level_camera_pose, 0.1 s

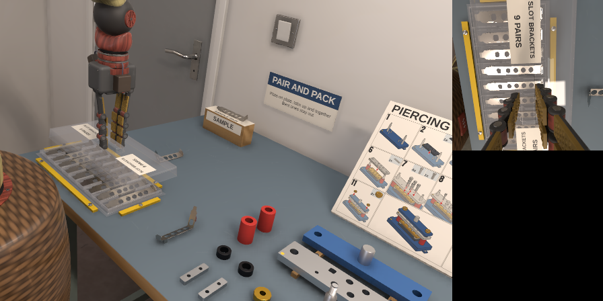R -210 397 830, 0 100 -1, 68 0 74, 24. Base. Camera 485, 7 42 90, 99 -16 0
R447599457500600499568500574024 B500500500

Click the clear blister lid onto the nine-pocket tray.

R445601455500600499568500574022
